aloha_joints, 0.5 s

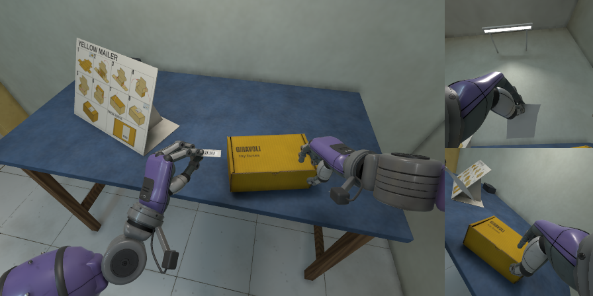R joints 93 73 -102 131 15 -46 80, 450 -201 170, 23 10 -97, 95 20 24, 25, tips 15 20 124, 15 74 126, 6 44 74, -10 41 66. L joints 28 47 -56 121 -95 -44 148, 434 53 240, 75 -62 -24, -43 -18 -88, 0, tips 15 -41 124, 21 -52 125, 4 -52 124, -12 -46 120. Torso joints 481. Base. Head 0 48. Camera 139 0 590, 67 0 -74, 0 -100 0
[0.485, 0.820, -0.986, 2.105, -1.666, -0.766, 2.582, 0.00, 0.015, -0.041, 0.124, 0.021, -0.052, 0.125, 0.004, -0.052, 0.124, -0.012, -0.046, 0.120, 1.624, 1.273, -1.788, 2.278, 0.255, -0.795, 1.394, 0.26, 0.015, 0.020, 0.124, 0.015, 0.074, 0.126, 0.006, 0.044, 0.074, -0.010, 0.041, 0.066, 0.481, 0.000, 0.000, 0.000, 0.001, 0.836]

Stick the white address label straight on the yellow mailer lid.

[0.484, 0.822, -0.986, 2.106, -1.667, -0.767, 2.583, 0.00, 0.015, -0.051, 0.120, 0.020, -0.043, 0.121, 0.005, -0.048, 0.122, -0.012, -0.046, 0.120, 1.624, 1.273, -1.788, 2.280, 0.254, -0.797, 1.395, 0.26, 0.015, 0.020, 0.124, 0.015, 0.074, 0.126, 0.006, 0.044, 0.074, -0.010, 0.041, 0.066, 0.481, -0.005, -0.053, 0.016, 0.002, 0.836]
